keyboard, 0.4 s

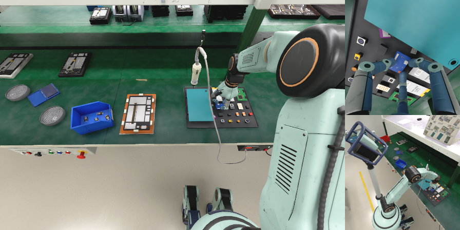R 257 603 448, -1 100 0, -1 0 100, 31, tips 0 -26 145, 19 12 144, -19 12 145. Base. Head 5 58. Camera 636, 0 85 53, 100 0 0

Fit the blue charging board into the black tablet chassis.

> r11 x15
